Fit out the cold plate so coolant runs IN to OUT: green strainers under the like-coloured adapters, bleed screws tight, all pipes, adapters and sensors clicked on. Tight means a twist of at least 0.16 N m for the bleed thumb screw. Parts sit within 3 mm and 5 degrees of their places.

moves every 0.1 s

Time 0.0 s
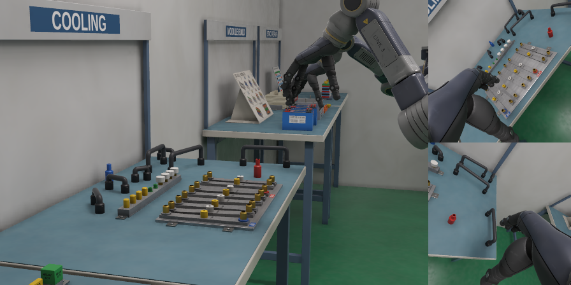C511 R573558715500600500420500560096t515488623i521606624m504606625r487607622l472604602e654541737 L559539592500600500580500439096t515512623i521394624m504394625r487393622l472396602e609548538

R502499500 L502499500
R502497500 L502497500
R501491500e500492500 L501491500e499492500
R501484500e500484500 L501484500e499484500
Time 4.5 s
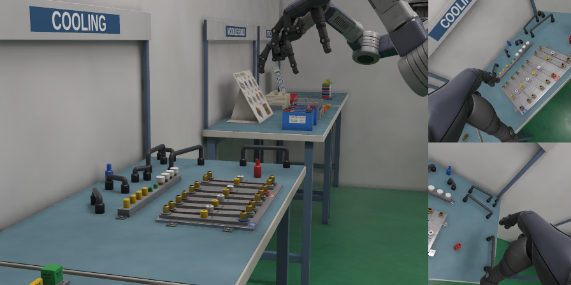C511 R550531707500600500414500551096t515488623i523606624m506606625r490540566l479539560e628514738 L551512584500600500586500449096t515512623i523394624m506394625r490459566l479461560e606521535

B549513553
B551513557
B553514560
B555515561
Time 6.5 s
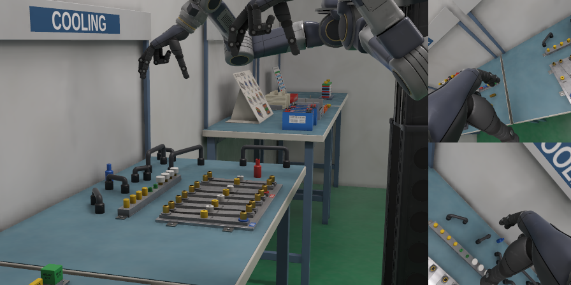C511 R466531643500600500400500503096t515488623i523606624m506606625r490540566l479539560e519514708 L525513535500600500600500496096t515512623i523394624m506394625r490459566l479461560e597521519

hold
hold
hold
L496501509500501500500t500495501i500508501m500505500
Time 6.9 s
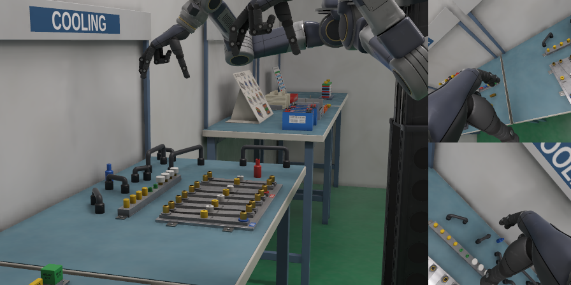C511 R466531643500600500400500503096t515488623i523606624m506606625r490540566l479539560e519514709 L525512536500600500600500496096t515512623i523395624m506394625r490459566l479461560e597521519

L489505519500503500500t500488501i500515501m500512500
L482512529500505500500t500488501i501514501m500512500
L477518536500507500500t500487500i501511500m500512500
L476522539500507500500t500488500i500511500m500512500
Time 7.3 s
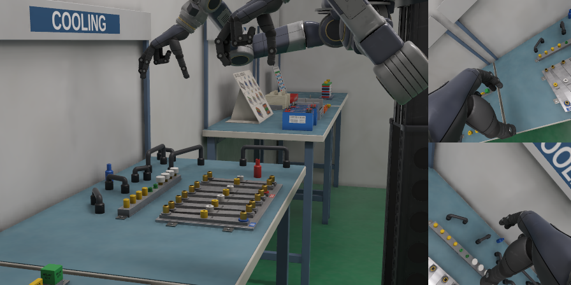C511 R466531643500600500400500503096t515488623i523606624m506606625r490540566l479539560e519514709 L516519549501600500599499488071t515497624i524413626m506409625r490459566l479461560e590523519

L476524540500507501500t500487500i500511500m500512500e477509504
L476524539500507501500t500487500i500511500m500512500
L477524538500507501500t500489500i500512500m500512500
L477525538500507501500t500490500i500513500m500512500
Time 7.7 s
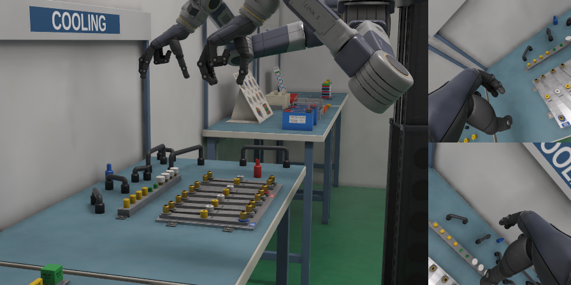C511 R466531643500600500400500503096t515488623i523606624m506606625r490540566l479539560e519514708 L505530566500600500597500477040t515482624i524428626m506425625r490459566l479461560e579527521

L477526538500507500500t500491500i500506500m500512500
L477527538500507500500t500491500i500506500m500505500e474509510
L477527538500507501500t500497500m500505500e475509511
L477527537500507501500t500496500e475510513
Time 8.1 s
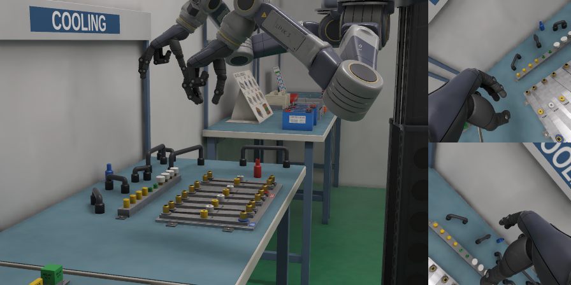C511 R466531643500600500400500503096t515488623i523606624m506606625r490540566l479539560e519514708 L496541580501600500595499468024t515473625i524435626m506433625r490459566l479461560e567532526

L477527537500507501500t500497499i500503499m500503499l500500499e475510515
L477528536500507501500t501489497i499506498m500506498r500500497l500500498e476510516
L478529536500507501500t500499500i500499500m501500500r500501500l500500499
L478529536500507501500i500498501r500500501l500500501
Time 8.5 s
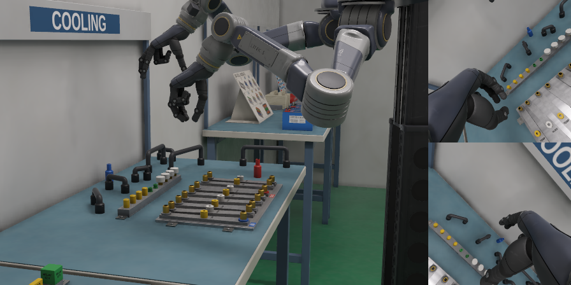C511 R466531643500600500400500503096t515488623i523606624m506606625r490540566l479539560e519514708 L484555598500600500590499456015t515468623i523438625m506437625r490460565l479461559e557536533

L477529535500507500500l500500501
L478530535500507500500i500499500
L478531535501507501500
L478531534501507501500e480506522
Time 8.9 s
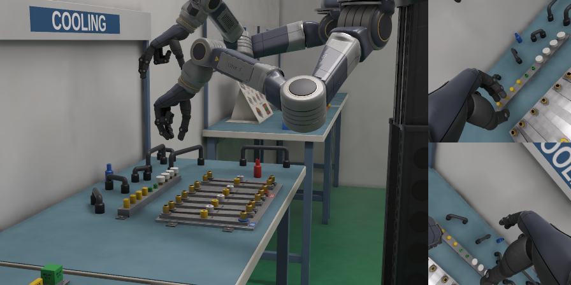C511 R466531644500600500400500503096t515488623i523606624m506606625r490540566l479539560e519514708 L474569613501600500585499447020t515470624i524436625m507436625r490460566l479461560e547540542

L479532533500507501500e480503522
L479533532500507501500e481504524
L479534532500507501500e482505527
L479535531500507501500e482504528
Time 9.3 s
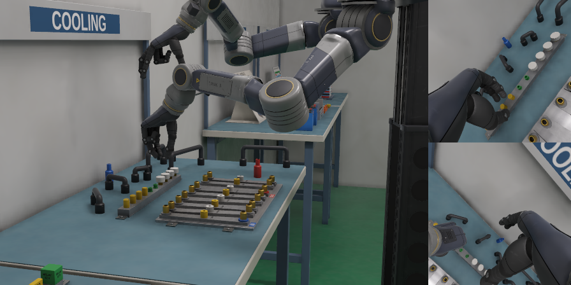C511 R466531644500600500400500503096t515488623i523606624m506606625r490540566l479539560e519514708 L465583626501600499579499439020t515470624i524436625m507436625r490460566l479461560e538541553

L480536530501506501500e483504530
L481536528501506501500
L483535525501506501500
L487528519500505501500
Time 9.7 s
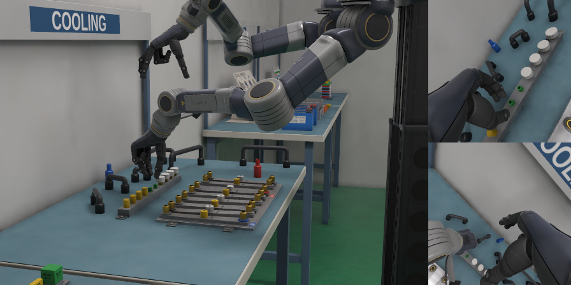C511 R466531644500600500400500503096t515488623i523606624m506606625r490540566l479539560e519514708 L456601640500600500571499430020t515470624i524436625m507435625r490460566l479461560e532543566

L492519512500503501500
L496509505
L500502501501500500500
L501499499
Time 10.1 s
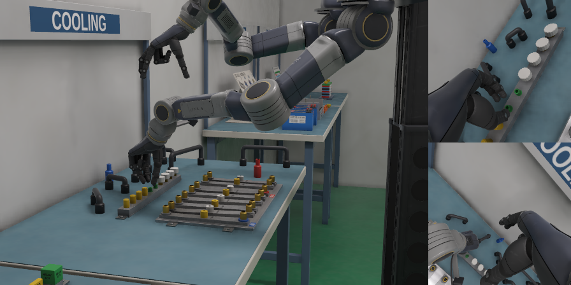C511 R466531644500600500400500503096t515488623i523606624m506606625r490540566l479539560e519514708 L455604642500600500570500429020t515470624i524436625m507436625r490460566l479461560e530544571

hold
L501500499
L502504499
L503508497500501501500
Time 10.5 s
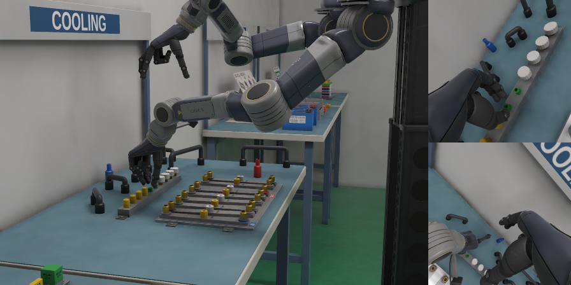C511 R466531644500600500400500503096t515488623i523606624m506606625r490540566l479539560e519514708 L455606641500600500570500429020t515470624i524436625m507436625r490460566l479461560e530544571

L503510497
L502510499
L501506501
hold
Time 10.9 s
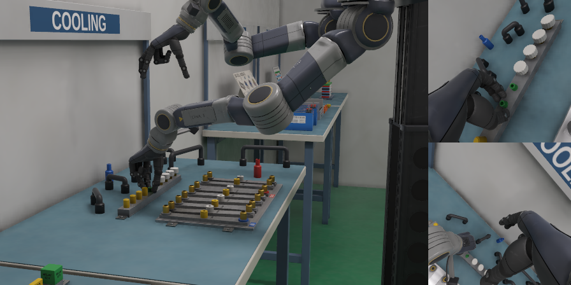C511 R466531644500600500400500503096t515488623i523606624m506606625r490540566l479539560e519514708 L455610641499600500569500428020t515470624i524436625m507436625r490460566l479461560e532546572

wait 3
L502499500
L502498500
hold
L502499500
hold
hold
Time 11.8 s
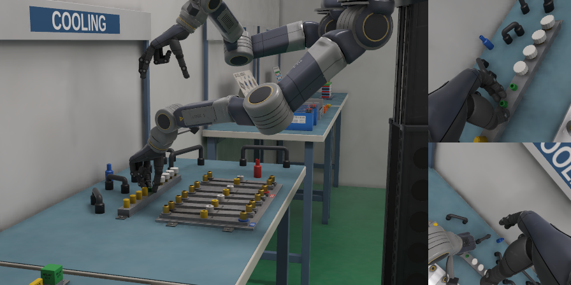C511 R466531644500600500400500503096t515488623i523606624m506606625r490540566l479539560e519514708 L455609641499600500569500428020t515470624i524436625m507436625r490460566l479461560e532546572

Lt500496500i500504500m500504500
Lt500495500i500505500m500505500
Lt500495500i500505500m500505500
Lt500496500i500505500m500505500
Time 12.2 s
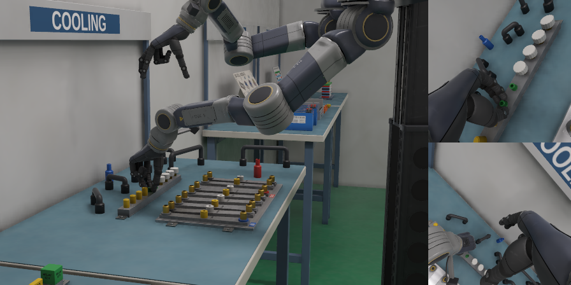C511 R466531644500600500400500503096t515488623i523606624m506606625r490540566l479539560e519514708 L455609641499600500569500428010t515466624i524441625m507441625r490460566l479461560e532546572

Lt500496500i500505500m500505500
Lt500496500i500505500m500505500
Lt500501500i500502500
Lt500496499i499502499m499502499r500500499
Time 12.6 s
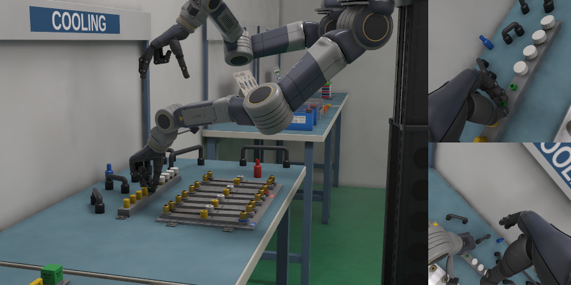C511 R466531644500600500400500503096t515488623i523606624m506606625r490540566l479539560e519514708 L455609641499600500569501428006t515465625i524444626m507444626r490460566l479461560e532546572

L502498500t500493498m499502498r500500497l500500497
L502493500i500503499m499503498l501500497
L502487500500499500500i500503499m500503499r500500497
L503483498500498500500t501495499r500500497l500499498e497493493
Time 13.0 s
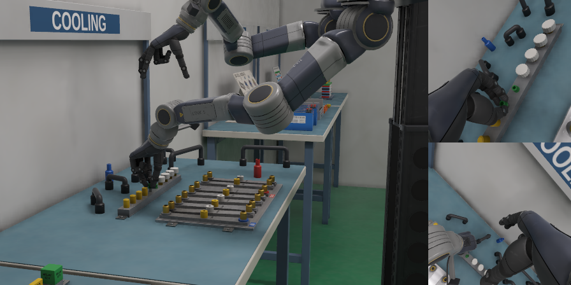C511 R466531644500600500400500503096t515488623i523606624m506606625r490540566l479539560e519514708 L456606641499600500570501429004t515463624i524444626m506444626r490460563l479461557e532545571

L507482494500497500500
L518482483500493500500
L530485471500489500500
L537488465500487500500t501494498i499503499r499499499l500500499
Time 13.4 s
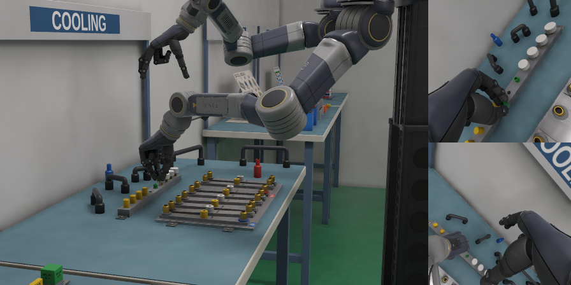C511 R466531644500600500400500503096t515488623i523606624m506606625r490540566l479539560e519514708 L465599632499600500578501438004t515463625i524444625m506444626r490460561l478460555e538547560

L539492463500487499500m500503498
L540495462500487499500i499504499m500504498r500499498e544517475
L540497462500486499500t501494498e547516480
L539499462499486499500m500503499l501499499e551517486
